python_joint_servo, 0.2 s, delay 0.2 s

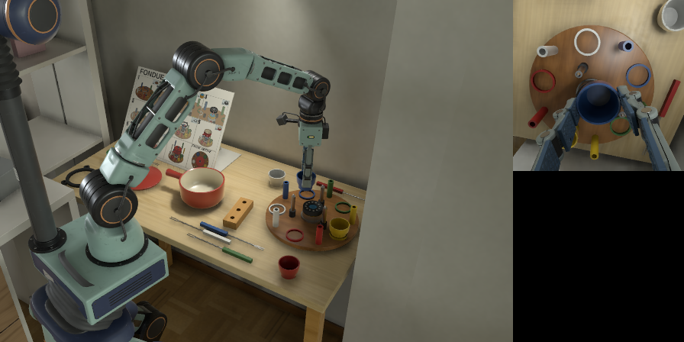R joints 14 37 0 79 0 64 35, 584 -141 155, -1 0 -100, 75 66 -1, 55. Torso joints 275. Base. Camera -423 -888 997, 61 57 -56, 69 -72 1
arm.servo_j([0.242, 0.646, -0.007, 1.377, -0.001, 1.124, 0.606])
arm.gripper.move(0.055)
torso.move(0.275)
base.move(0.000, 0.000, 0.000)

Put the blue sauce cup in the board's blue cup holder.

arm.servo_j([0.165, 0.860, 0.009, 1.157, -0.012, 1.130, 0.692])
arm.gripper.move(0.046)
